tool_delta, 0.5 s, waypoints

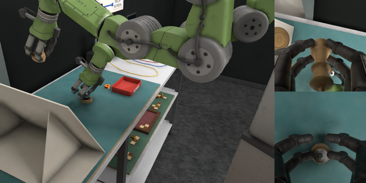R -196 509 841, -42 88 21, 45 0 89, 18, tips 18 -19 130, 18 16 129, -18 20 130, -18 -20 130. L -328 319 779, -36 91 21, 25 -13 96, 17, tips 19 16 145, 18 -18 146, -18 -19 145, -18 20 146. Base. Camera 1352, 4 50 87, 100 -7 0

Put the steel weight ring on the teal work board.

R506500489500500500496t500502500i500498499m500494498r500506498 L500500500500500500485t499495499i500511496m500511496r500487496 B500500500
